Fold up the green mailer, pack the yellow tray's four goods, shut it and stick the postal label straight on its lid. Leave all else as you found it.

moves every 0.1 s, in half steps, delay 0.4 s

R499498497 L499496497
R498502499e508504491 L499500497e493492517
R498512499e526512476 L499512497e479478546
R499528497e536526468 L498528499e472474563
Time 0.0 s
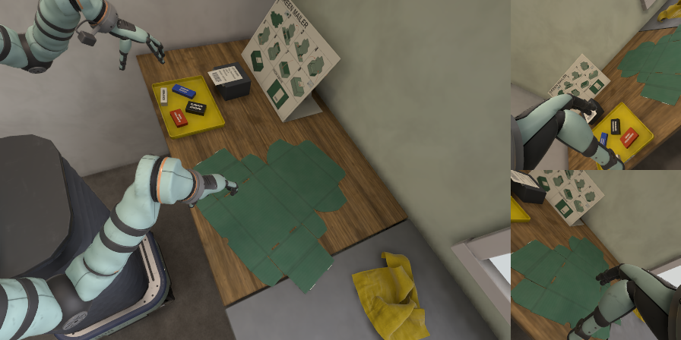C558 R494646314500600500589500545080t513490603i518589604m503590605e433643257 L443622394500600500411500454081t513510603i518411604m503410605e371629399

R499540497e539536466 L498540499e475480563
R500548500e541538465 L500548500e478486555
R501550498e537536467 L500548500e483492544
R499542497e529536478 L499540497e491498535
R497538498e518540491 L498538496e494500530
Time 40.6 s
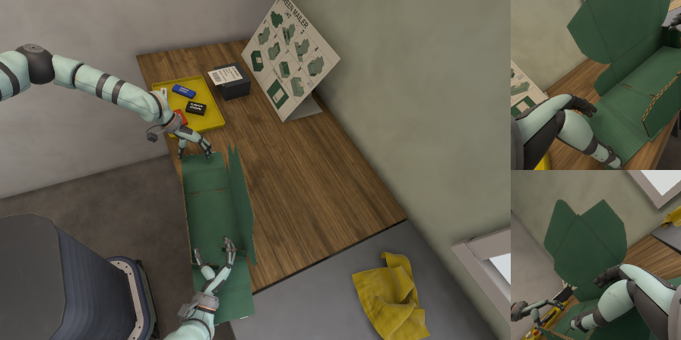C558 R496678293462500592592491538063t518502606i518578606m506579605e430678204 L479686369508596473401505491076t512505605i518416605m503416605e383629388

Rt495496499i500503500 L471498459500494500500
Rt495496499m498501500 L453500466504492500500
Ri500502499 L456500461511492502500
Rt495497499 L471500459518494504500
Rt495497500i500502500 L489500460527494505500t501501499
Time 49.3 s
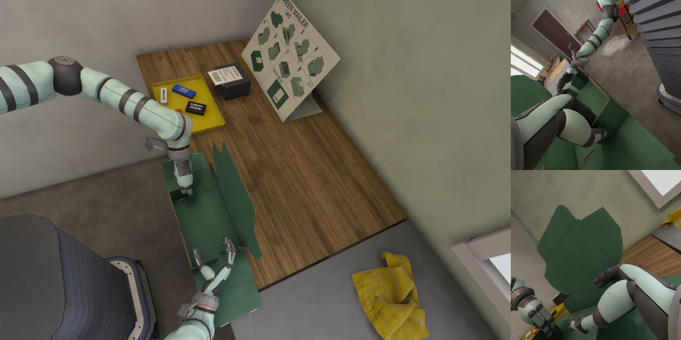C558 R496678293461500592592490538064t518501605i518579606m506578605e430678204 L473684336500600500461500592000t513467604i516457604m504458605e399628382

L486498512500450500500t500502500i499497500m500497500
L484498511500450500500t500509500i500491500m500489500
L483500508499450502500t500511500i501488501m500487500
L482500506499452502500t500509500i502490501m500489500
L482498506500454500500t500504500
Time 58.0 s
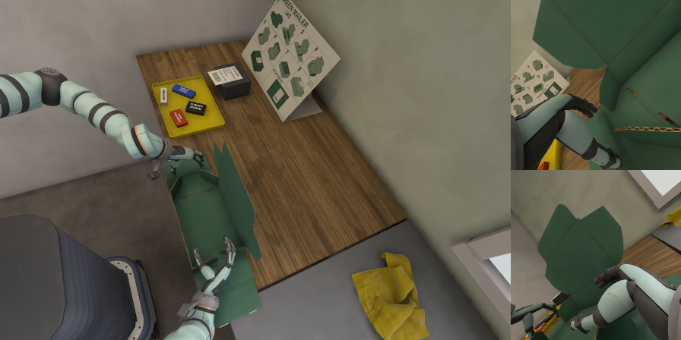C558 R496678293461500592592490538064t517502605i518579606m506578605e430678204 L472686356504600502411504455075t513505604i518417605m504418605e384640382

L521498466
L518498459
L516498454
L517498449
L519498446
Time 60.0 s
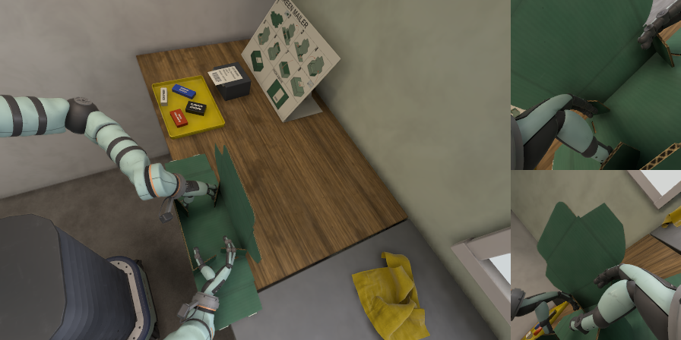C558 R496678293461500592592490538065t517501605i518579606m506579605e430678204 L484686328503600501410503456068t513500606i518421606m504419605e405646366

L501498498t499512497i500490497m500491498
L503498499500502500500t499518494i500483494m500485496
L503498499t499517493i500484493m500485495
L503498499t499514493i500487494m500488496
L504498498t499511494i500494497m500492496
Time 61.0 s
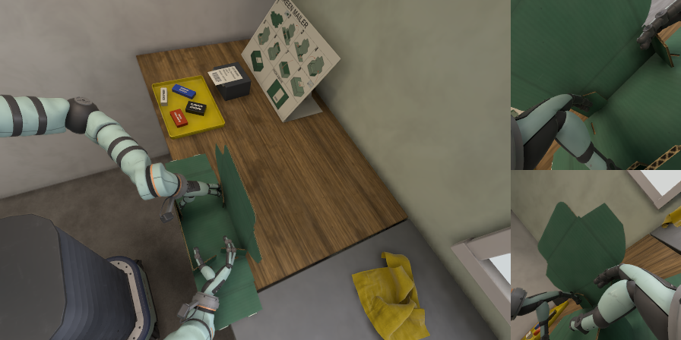C558 R496678293461500592592490538065t517501605i518579606m506579605e430678204 L485686328503600501410503457081t511519598i518401598m503401600e405646366

L489496495t501487505i500512504m500505501
Rt496501500i500499500 L482498491t502477506i500518505m500509502
Rt496502500 L482500491t501482505i500512503m500507502
Ri500499500 L487498494t500493502i500501501m500501501
Rt496500500 L495498501t500505499i500493499m500497500
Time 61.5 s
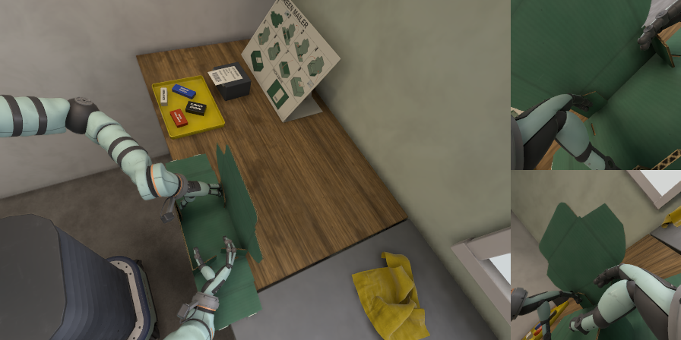C558 R496678293462499592592490538065t517501605i518578606m506579605e430678204 L485686328503600501410503457081t512517599i518404600m503403600e405646366

L499498518t500511498i500491498m500495499
Rt496498499i500501500 L496498542t500512497i500492497m500496499
L487498560t500511497i500494498m500496499
L475496569t500509497i500495498e456478546
L467490569t500507497i500496498e453474546
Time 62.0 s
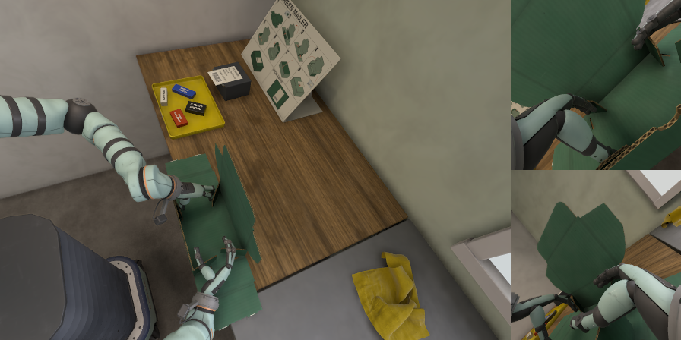C558 R496678293461499592592490538062t517503605i518577606m506579605e430678204 L482686327503600501410503457078t513501604i517413603m503408602e403647367

Rt495498500 L469486563t500507497i500495498m501498499e453474542
L478488543
L491492518i500498499
Lm500499500
hold
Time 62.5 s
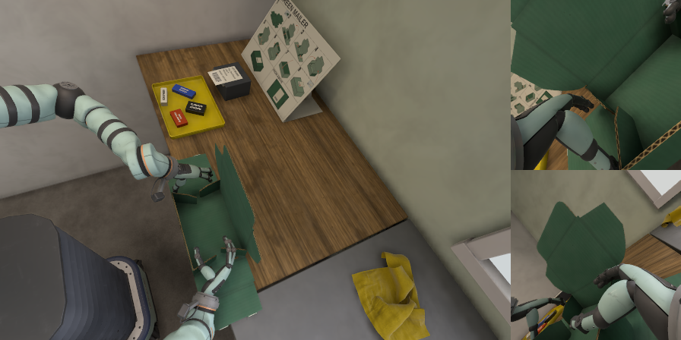C558 R496678293461499592592491538063t517503605i518578606m506578605e430678204 L476685344503600501410503457081t513515600i517405600m503403601e391641379

hold
Rt496500500 L502500504499502502500
L510510530493514508500
L520518559484528514500
Rt496501500i500499500 L525518571481532516500
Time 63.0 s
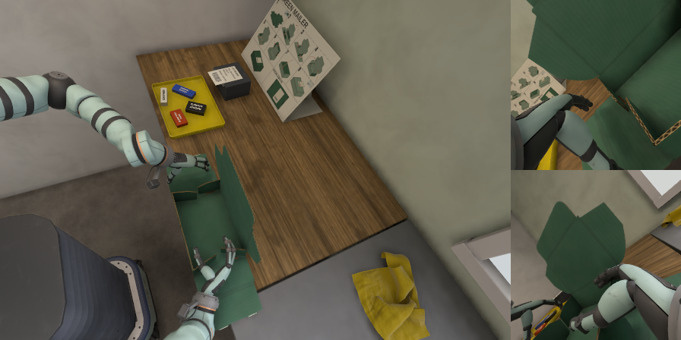C558 R496678293461499592592491538064t517501605i518578606m506579605e430678204 L474683348503600501410503457081t513520599i518402599m504401600e390640380

Rt496502500m497499500 L525518567482530515500
Ri500498500 L514522539488520509500
Ri500499500 L500526512
R501508498502498501500t496500499m497500500 L486518496500498500500
R501508498502496501500t495499499i500501500e514498497 L477506491501494498500
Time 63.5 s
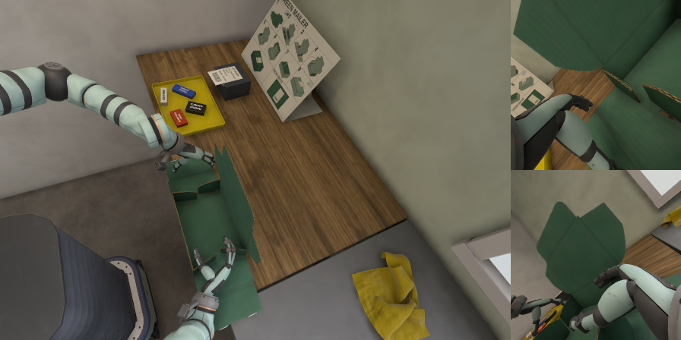C558 R496678293462499592592491538063t517502605i518578606m506579605e430678204 L478688360491599490403489476081t513520599i518402599m504401600e390633383

R501508498502494504500m498501500 L474504489500494500500
R503508499502494504500t495497500 L474502489501496503500m499504501
Ri500501500 L483502494501496503500m499505502
L493498496
R499508497502500501500 L497472498m500506502
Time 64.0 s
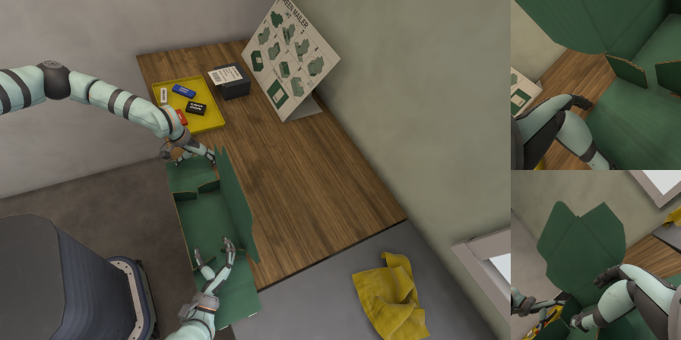C558 R496678293460499592591490540061t518504605i518577606m506578605e433677203 L476692363490599487403487480081t513520599i518402599m504398599e387635384

L498450499
Rt495501500 L500462500m500501500
Ri500499500 L499484497m500498500
Rt496502500m497500500 L501494498
hold
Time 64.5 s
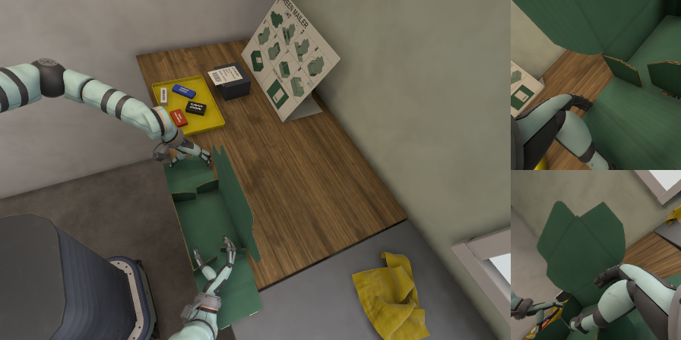C558 R496678293458499591590491542064t517501605i518578606m506578605e433677203 L473688362490599487403487478081t513520598i518401599m503403600e385632386

hold
Rt495499499
Ri500501500m497501500 L492494493490504494500t500495503i500506504m500506504
Rt495498499 L482486484473508483500t500489505i500511506m500512505
L472480476462508474500t500488505i500513506m500513504
L471478475457508471500t500488503i500513503m500513501
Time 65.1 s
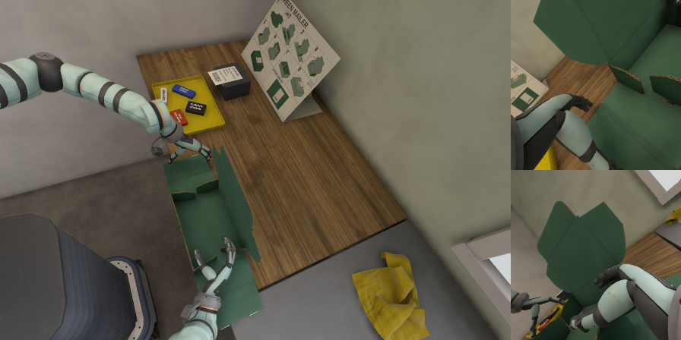C558 R496678293458499591590491542062t517503605i518577606m506578605e433677203 L473685362489599487403486478081t513519599i518401599m503401600e385631386

Rt495498500 L471478475455510470500t500490501i500510501m500511500
R501508498 L472478473457510471500i500510500m500512500
Ri500501500 L472480473457510471500t500499500i500505500m500506500
L472482473457510471500t500501500i500506500m500505500
L472488476468512469500t500496500i500506500m500504500
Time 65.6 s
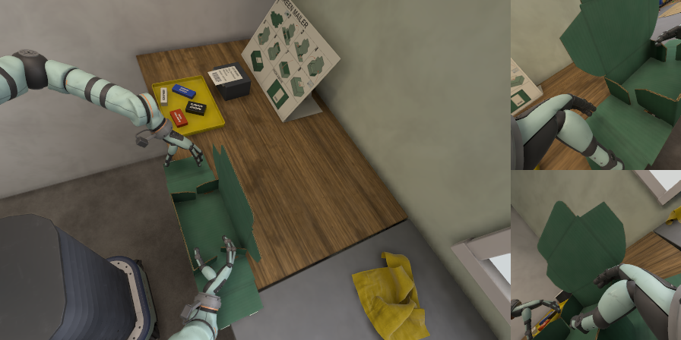C558 R496678293458499591590491542063t517503605i518578606m506578605e433677203 L468680356506591458401501487076t513506604i517417605m503417605e369633389

L472498481490512463500t500494500
L473508486512510461500t500494500
L477516491531508465500t500494500
Ri500499500 L480520495540506468500i500502500m500502500
L482520496542504469500t500491500i500506500m500504500
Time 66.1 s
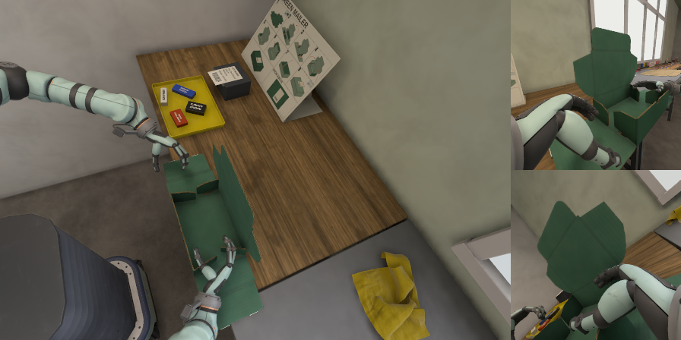C558 R496678293458499591590491542065t517501605i518579606m506578605e433677203 L461676349521569430403523493062t513501604i517427605m503427605e357643384

L483522497541504471500t500498500i500499500m500500501
L483522497541504471500m500499500
L482522496542504469500m500498500
Ri500501500 L482522496542504469500
L482522499542506469500
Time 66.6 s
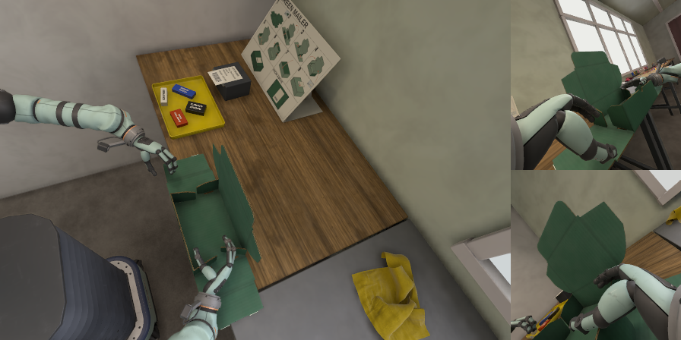C558 R496678293458499591590491542064t517501605i518578606m506578605e433677203 L455680348540576448416553511048t513492604i517432605m503430605e346655373

L482524499542506469500
L482524499542504469500
Ri500499500 L482524499542504469500
L482526499544504470500
L482526499544504470500
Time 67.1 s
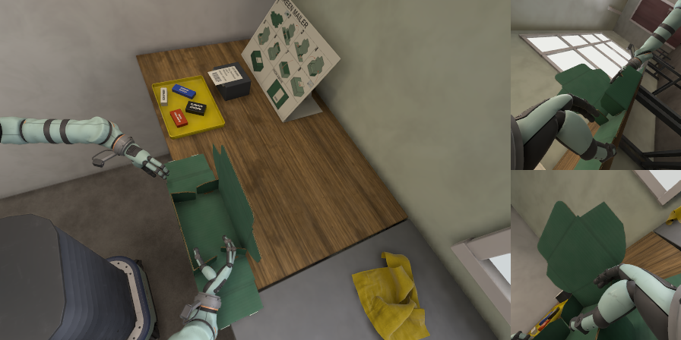C558 R496678293458499591590491542065t517501605i518579606m506578605e433677203 L450688348563575480437565541050t513492604i517429605m503429605e337667356

L483530501542504469500
L485538510541504471500
Ri500501500 L489550526531502479500
L494564545515500490500
L509556547
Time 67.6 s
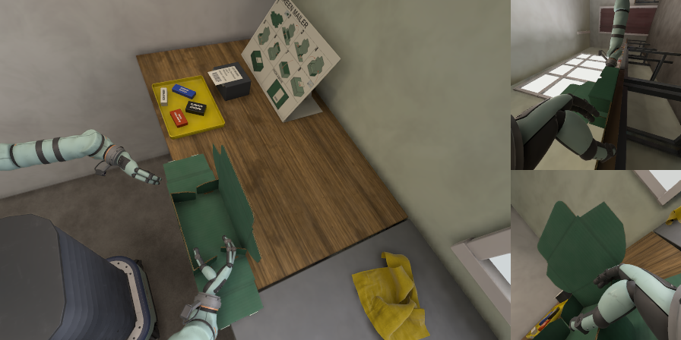C558 R496678293458499591590491542064t517501605i518578606m506578605e433677203 L446695349583556504458558569050t513492604i517429605m503429605e335674337

L530530535
Ri500499500 L545510523
L547506519
L538490511491502499500
L519460500475504499500
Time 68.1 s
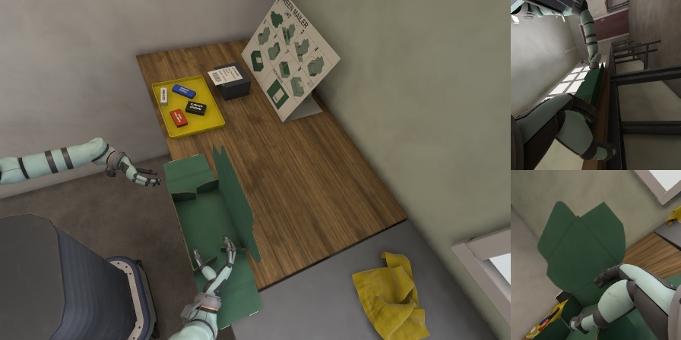C558 R496678293458499591590491542064t517501605i518579606m506578605e433677203 L444708358590543511466550580050t513492604i517429605m503429605e342677335

L507440492466508498500
Ri500501500 L505436489464510497500
R501506498502500501500 L508438486463514499500
R501506498504500498500 L510440483461518502500e505488534
R502506501505500496500t496500500i500499500 L513444475465522504500e514490527
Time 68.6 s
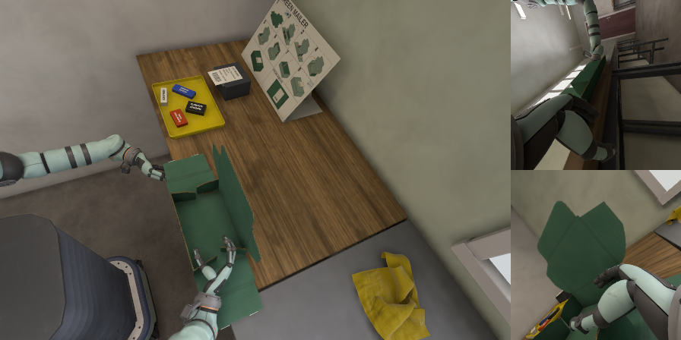C558 R496678293458499591590491542064t517501605i518578606m506578605e433677203 L454705361590543504468560573050t513492604i517429605m504429605e351677341

R502506501506500494500t495502500i500498500m498499500 L518448466469524505500e525496513
R502506501t495503500m498498500e502500508 L520454459475524506500e527498509
Ri500498500e503500502 L524460449484520507500m500498500e522498511
Rt494501500i500499500 L528464442497516510500
Rt494500500i500501500 L527466439511514516500
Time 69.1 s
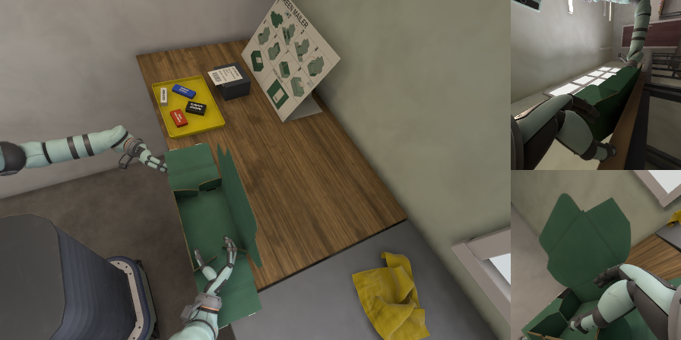C558 R496677293458500591590488542065t518501605i518579606m505580605e433677204 L457690356588542477476580555050t513492604i517429605m504430605e352675347

Rt494499500m499500501 L526470441524512519500
Rt493498500 L525472447531510521500i501498500
L521478450536508522500m500501500
Rt494500500 L522488445540504519500i501492501
Rt494506500i500497500m499497500 L517494457532500513500i501489501
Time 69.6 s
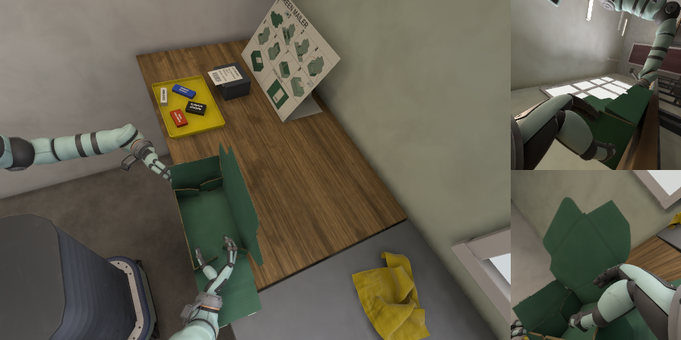C558 R496677294458500591590486541062t519503605i518577606m505579605e434677204 L464679340576550459476581554049t513492604i517431605m504429605e358672353

Rt495509500i500495500m499497499 L508496479m500499500
R498496499504500498500t498497499i500502499m499501499 Li500497500
Rt498492499i500504500
R497496501t498490499m500502500
Rt498493499i500502500
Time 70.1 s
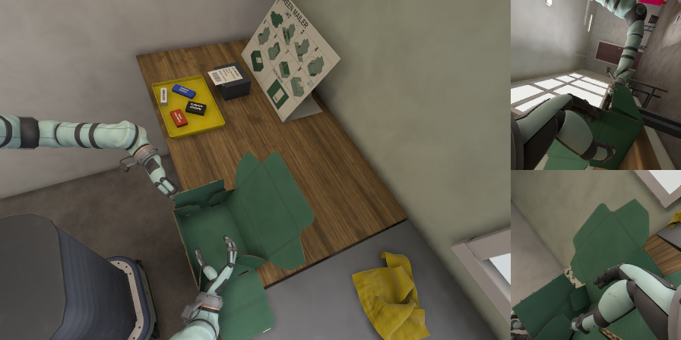C558 R497678294458499591590486542062t515502605i518577606m504579606e434677204 L469677329565571474467557575050t513492604i518430606m504430605e363666364

Rt499495499
R498498499t499497499
Li500499499
Rt499499499
Rt499500500 Li500499500
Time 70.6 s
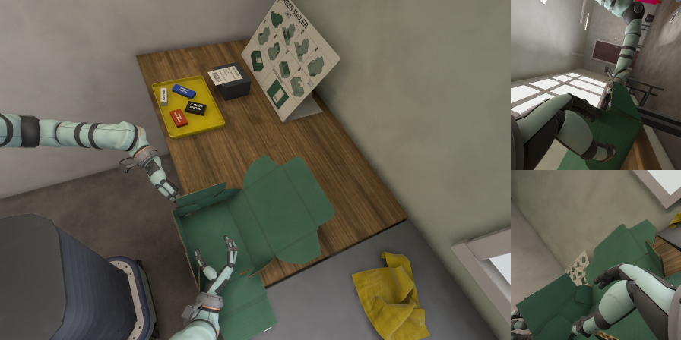C558 R497678294458498591590485542069t513498605i518579606m503579605e434677205 L469677329565572475467556576050t513492604i518429606m504429605e363666364

hold
Rt499501500
R498496499496500500500
R503486502480502495500t499502500
R509476508461504491500
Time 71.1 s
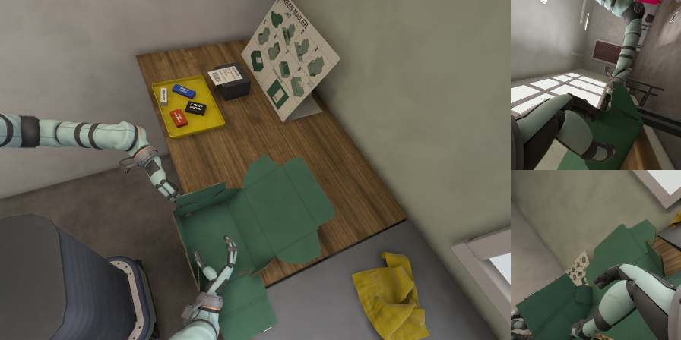C558 R497678294458498591590485542070t513497604i518579605m504579605e433677205 L469677329565572475467556576050t513492604i518429605m504429605e363666364

R510472511452504487500t499501500
R508474510451504484500e577450446
R508486510453504485500e561460476
R509502512453506485500
R508512514451506484500
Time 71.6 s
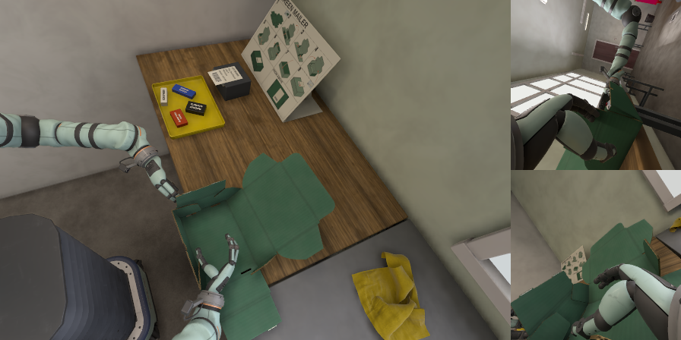C558 R498676295459519589590489543067t512499604i518579605m504579605e443671194 L469676329565572475467556576050t513492604i517429605m504429605e363666364

R508516514451506484500 Li501496500
R508520514450508486500
R507526516450508486500t500500501
R502544515454506484500 Li502492500
R502552508463504484500t501500500 Li500499500
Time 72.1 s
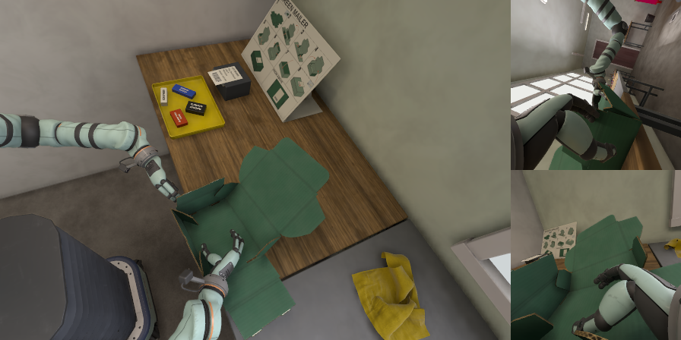C558 R501676297467557575590495543067t512500604i518579605m504579605e454665193 L469676329565571475467556576049t513492604i517431605m503430605e363666364

R499544502477502491500 Li499502500
R497530498 Li499503500
R497522498
R498520499
R498520499 L500498500
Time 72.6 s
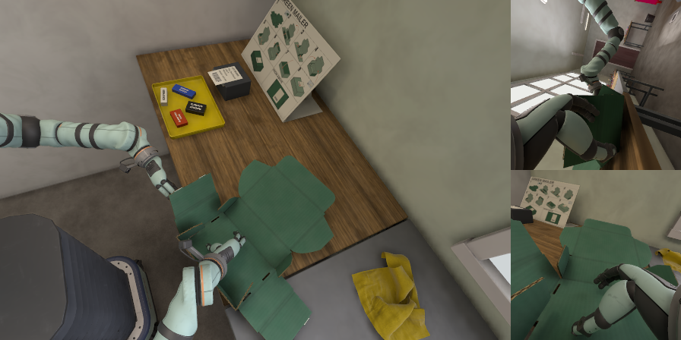C558 R503687300480586546592499540067t512499605i518579605m504579605e459663203 L469677329565572475467556576051t513492604i518426605m504429605e363666364

Rm498500502
hold
Rm497500503
R497516501500500507500m497501503 L504498498498498499500
R498516499508500510500 L514504492487490490500
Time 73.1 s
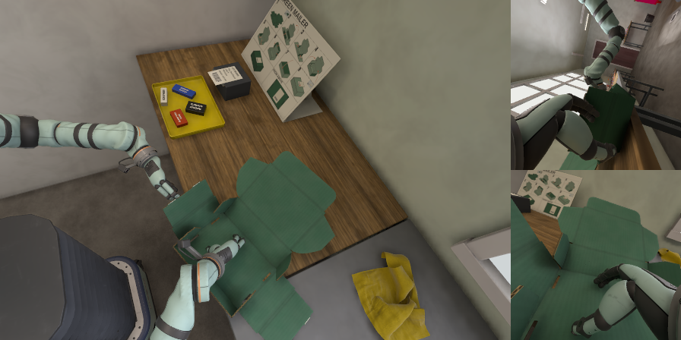C558 R503691299484588544592497540067t513499604i518579605m506579603e458664204 L468676328565571475467556576050t513492604i518429605m504429605e363666364

R499518497516500512500m496502503 L524510487475482480500
R500518496519498514500m496501503 L531512484470476477500
R498518496519498514500m495502503 L532514482470474477500
R498518499512500512500 L535512477471476478500
Rm495501503 L537506473477480484500e520522421
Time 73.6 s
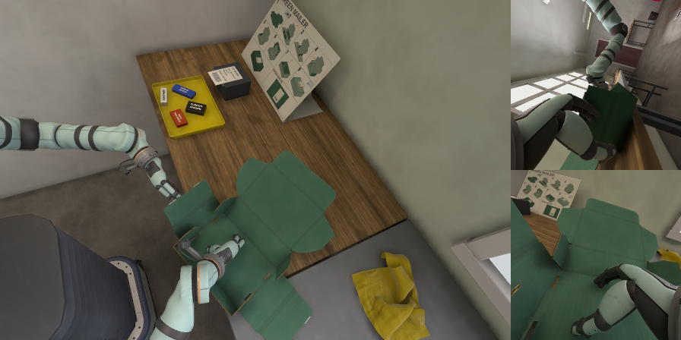C558 R503691299483587547592497540067t513499604i518579605m506579604e457665203 L470677328568568474467561572050t513492604i518429605m504429605e363668360

Rm494501503 L540494468494492499500e527502486
L542482465511504513500e538484549
R499518502 L541480464522508525500e549466586
Rm493500501 L539482463529508529500e560458586
L538488465534506528500i501497500e566466545
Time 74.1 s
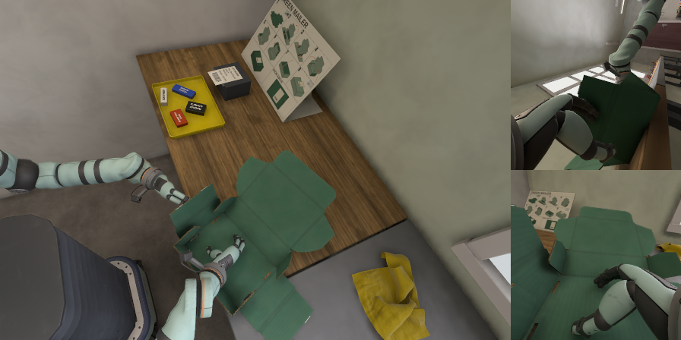C558 R503691299479578559592495539067t513499604i518579605m506580606e455666200 L481679321586545475469584545050t513492604i517430605m504429605e367678336

L537496466536504529500
Rm492497501 L528500477533504534500i501495500
Rm492496501 L516504489529504534500
Rm492495501 L509504496517502522500i501494501
Rm492494501
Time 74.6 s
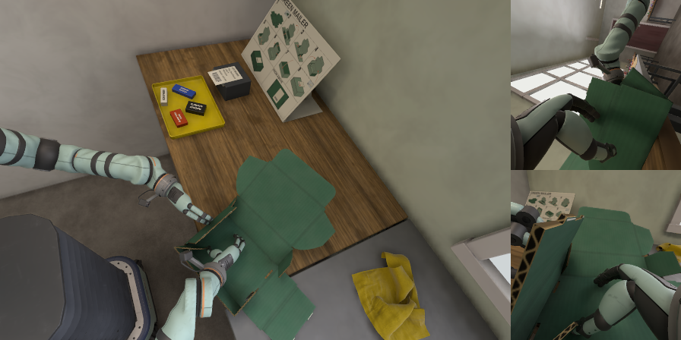C558 R503691299479578559592495539069t513499604i518579605m506582606e455666200 L491676311571569485455560566049t513492604i517432605m504429605e383670350

Rm491493501
Rm491492501 Li501495500
L501504498498500499500
R497516498m492491501 L496502502488498486500
R497514498m492490501 L489498507475494471500
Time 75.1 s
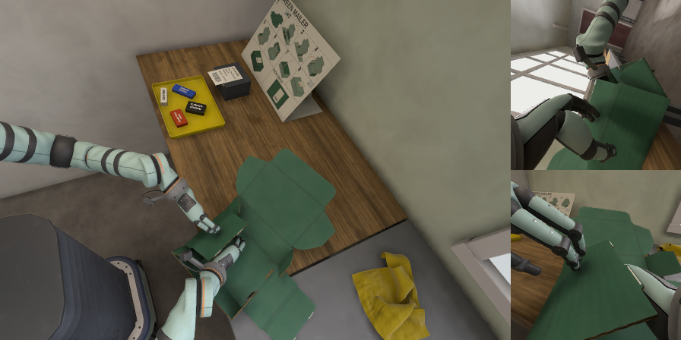C558 R503691299479578559592494540069t513499604i518579605m505583605e455666200 L493677309557582496447540575050t513492604i518430606m504429605e391667351

L474496519468494469500i500498500
Rm493489501 L462496535467498473500e433504529
Rm494489501 L455496547480498483500i500501500e438496537
R497516498m494488501 L451494554492498493500
R490518505498504508500 L446492561500504500500
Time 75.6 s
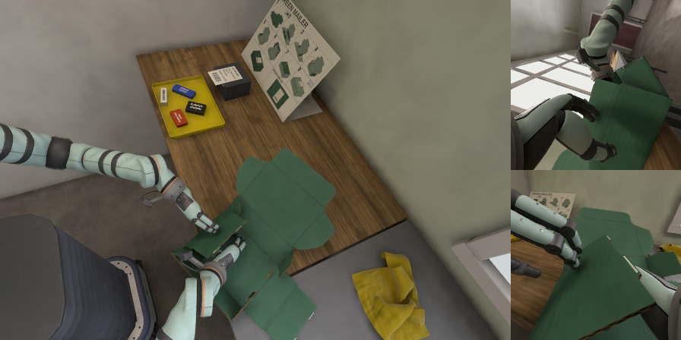C558 R503691300479578559592494540069t513499604i518579605m503582605e455665200 L492676310568572488453556568052t513492604i518426606m504429605e382670351

R482518515498510508500m495487501 L443488571505508503500i500502499
R474518527497514510500 L440480583511512509500i499502500
R468518537497518510500m496489502 L443472590515514514500
R463518545498520508500 L455462585506504520500
R461518549498522508500 L469454577494494525500
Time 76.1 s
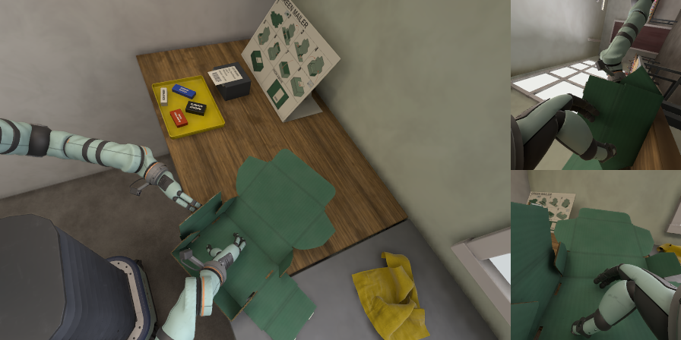C558 R503691301480577560592494538068t513499604i518579605m502581604e453667201 L479674324574564479459567562051t513492604i518427606m504429605e366666363

R461520549498522508500m496497502e460516558 L482454568486488527500
R462520547498522508500m497500502e474508550 L490458559483486527500
R464520544498520508500m497502503e480504544 L493460550484484526500
R469520540499518509500m497503503e485500540 L495462544485484524500
R473518533499514509500m497503503e489498533 L497476536491494515500
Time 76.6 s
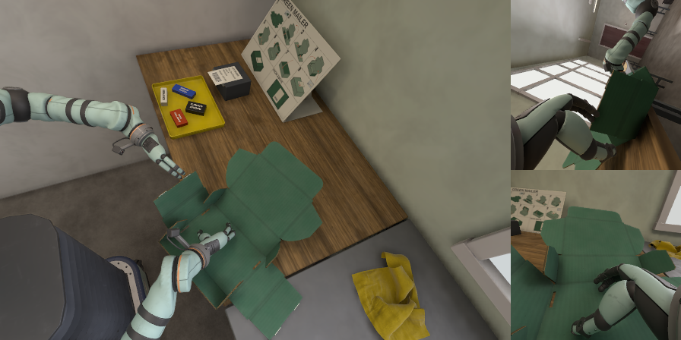C558 R496691310490577562597495522064t513499604i518579605m501573605e444673213 L466667344563575480453558566050t513492604i517429606m504429605e358651378

R480518525498510508500m496503502e493498526 L498492529497504505500
R489518514500506507500m496501502e496498514 L501496517
R495518504500502507500
hold
Rm496498501
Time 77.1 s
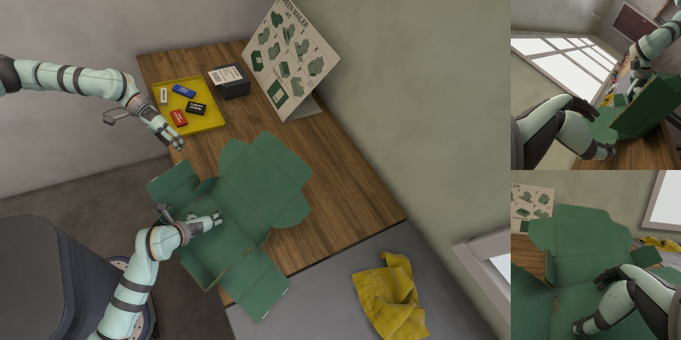C558 R487691321502578563600495503067t513499604i518579605m503578606e438674225 L463657359548584475433553552050t513492604i517429606m504429605e357637387

hold
Rm495497501
L503500499
R500516500
Rm495496501
